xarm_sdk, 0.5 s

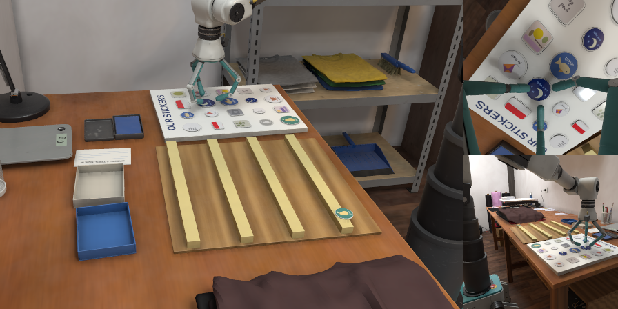R 495 -475 8, 0 -1 -100, -25 97 -1, 45, tips 0 -28 166, 26 15 167, -25 14 166. Base. Camera 820 834 636, -26 -83 -50, -96 27 6
arm.set_servo_cartesian([494.8, -475.3, 8.0, -179.6, -0.1, -165.8])
arm.set_gripper_position(219)
arm.move_thumb(0.0, -28.3, 165.7)
arm.move_index(25.9, 14.8, 167.0)
arm.move_middle(-25.2, 13.9, 166.3)
base.move(0.0, 0.0, 0.0)

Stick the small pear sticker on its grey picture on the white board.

arm.set_servo_cartesian([469.8, -379.7, 35.3, -180.1, -0.1, -166.5])
arm.set_gripper_position(230)
arm.move_thumb(0.0, -30.3, 167.7)
arm.move_index(26.4, 15.3, 167.6)
arm.move_middle(-26.2, 14.9, 167.3)
base.move(0.1, -0.1, 0.0)
